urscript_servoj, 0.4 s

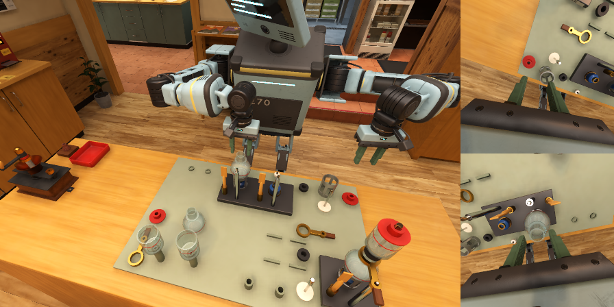R joints 117 25 -82 106 -82 99 -98, 434 -71 226, 1 0 -100, 0 -100 0, 47. L joints 132 68 -95 118 -77 98 -121, 411 333 244, 1 0 -100, 14 -99 0, 41. Torso joints 450. Base. Camera 1006 38 750, -71 -18 -68, -24 97 -1
servoj([2.0463, 0.4405, -1.4283, 1.8540, -1.4335, 1.7198, -1.7126]) # right
rq_move(147) # right
servoj([2.3093, 1.1807, -1.6661, 2.0523, -1.3390, 1.7153, -2.1168]) # left
rq_move(161) # left
set_torso([0.450])
set_base([0.000, 0.000, 0.0000])

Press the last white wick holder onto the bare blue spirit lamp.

servoj([2.2222, 0.5531, -1.4274, 1.8752, -1.2574, 1.7663, -1.7732]) # right
servoj([2.2327, 1.0412, -1.6828, 2.2045, -1.3802, 1.5922, -2.0428]) # left
set_base([0.000, 0.000, 0.0002])
